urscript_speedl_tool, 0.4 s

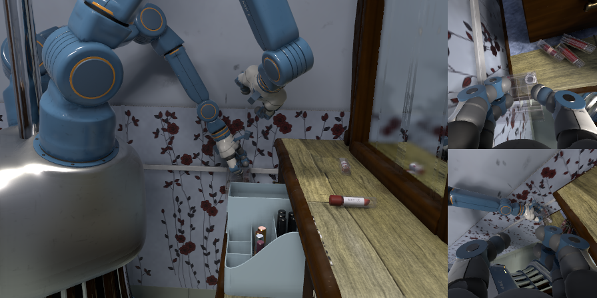R 77 98 884, -17 40 90, 74 66 -15, 33, tips 0 -28 116, 15 27 117, -16 27 117. L 58 361 1179, 50 87 6, -18 17 -97, 26, tips 0 24 115, 15 -25 117, -15 -24 117. Camera 473, 0 25 97, 100 -2 0

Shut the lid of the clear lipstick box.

speedl(in_tool([0.000, 0.000, 0.000, 0.00, 0.00, 0.00]), a=5) # right
rq_move(182) # right
set_thumb([0.000, 0.000, 0.000]) # right
set_index([0.000, 0.000, 0.000]) # right
set_middle([0.000, 0.000, 0.000]) # right
speedl(in_tool([0.018, -0.002, 0.009, 0.00, 0.00, 0.00]), a=5) # left
rq_move(166) # left
set_thumb([0.000, 0.007, 0.001]) # left
set_index([0.000, 0.000, 0.000]) # left
set_middle([-0.002, -0.003, 0.001]) # left
